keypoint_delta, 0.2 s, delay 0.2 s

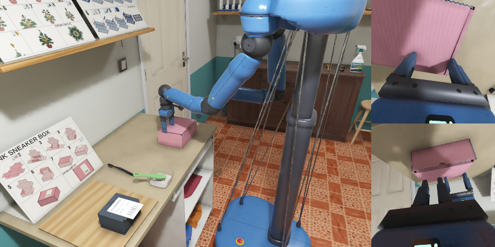R 61 644 1358, -63 72 29, -42 -1 -91, 23. L -125 707 1339, 1 100 3, -42 3 -91, 79. Base. Camera 807, -1 46 89, 100 3 0

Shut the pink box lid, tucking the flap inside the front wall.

R500492507506505498506506498 L503508505495496486497504495 B500500500
